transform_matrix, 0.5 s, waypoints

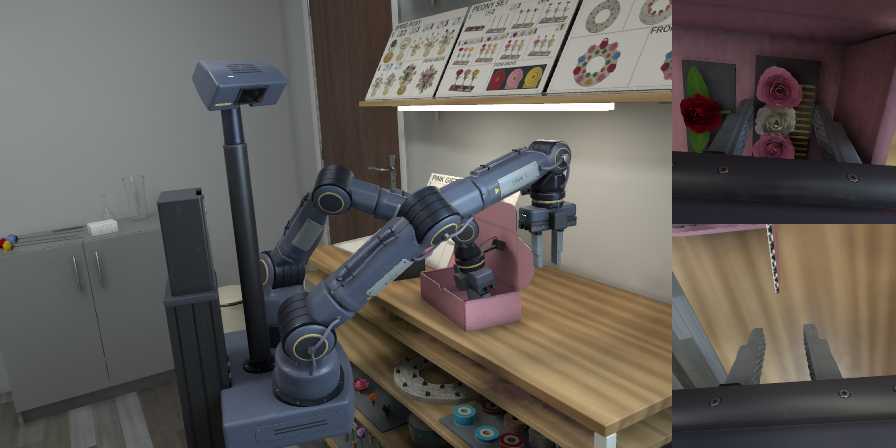R 595 -227 181, 0 0 -100, 100 6 0, 35. L 515 -78 19, 21 1 -98, 6 -100 1, 54. Base. Camera -84 -1265 579, 20 95 -24, 97 -23 -8
right matrix: -0.058 0.998 -0.003 0.595 0.998 0.058 0.002 -0.227 0.002 -0.003 -1.000 0.181; gripper: 0.035
left matrix: 0.976 0.061 0.211 0.515 0.060 -0.998 0.007 -0.078 0.211 0.006 -0.978 0.019; gripper: 0.054
base: 0.000 0.000 0.000

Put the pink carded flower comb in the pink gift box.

right matrix: -0.058 0.998 -0.003 0.595 0.998 0.058 0.000 -0.226 0.000 -0.003 -1.000 0.181
left matrix: 0.976 0.060 0.211 0.516 0.060 -0.998 0.008 -0.076 0.211 0.005 -0.978 0.019; gripper: 0.069
base: 0.000 0.000 0.001
